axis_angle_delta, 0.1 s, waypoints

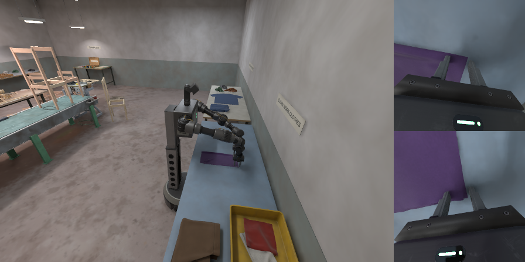R 605 -138 16, 0 1 -100, 100 -1 0, 44. L 608 34 16, 0 0 -100, 100 -1 0, 44. Base. Camera 372 -1493 1180, -13 85 -50, 99 16 2

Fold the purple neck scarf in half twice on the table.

right position: 0.0 0.0 -0.2; rotation: -0.02 -0.19 -0.98 0.7
left position: 0.0 0.0 -0.1; rotation: 0.07 -0.20 -0.98 0.6
base: 0.0 0.0 0.0
